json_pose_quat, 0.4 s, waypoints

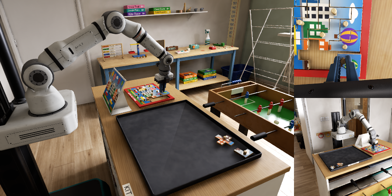R 705 155 66, -4 21 -98, 99 17 0, 10. Base. Camera 235 -861 536, 30 85 -42, 93 -36 -5
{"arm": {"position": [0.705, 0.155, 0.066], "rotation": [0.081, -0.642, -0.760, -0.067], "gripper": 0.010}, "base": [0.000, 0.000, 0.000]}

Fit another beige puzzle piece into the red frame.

{"arm": {"position": [0.706, 0.154, 0.063], "rotation": [0.081, -0.641, -0.760, -0.066], "gripper": 0.000}}
